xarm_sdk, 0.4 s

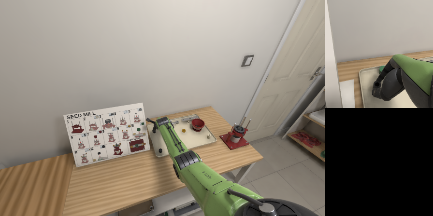R 731 -291 905, 31 29 -90, 69 -72 0, 6, tips 15 31 125, 16 61 125, 6 44 74, -10 40 66. Base. Camera 127 -40 1581, 71 -36 -61, -46 -89 0
arm.set_servo_cartesian([730.7, -291.0, 905.5, -179.9, -25.2, 43.7])
arm.set_gripper_position(56)
arm.move_thumb(15.5, 31.0, 124.5)
arm.move_index(15.6, 61.1, 125.1)
arm.move_middle(6.5, 43.6, 73.6)
arm.move_ring(-10.1, 40.4, 66.0)
base.move(0.0, 0.0, 0.0)

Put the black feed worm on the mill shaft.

arm.set_servo_cartesian([730.7, -295.6, 932.3, -179.9, -25.1, 42.6])
arm.set_gripper_position(0)
arm.move_thumb(16.6, 45.8, 120.2)
arm.move_index(18.1, 46.8, 121.1)
arm.move_middle(6.5, 43.7, 69.3)
arm.move_ring(-10.1, 40.4, 60.7)
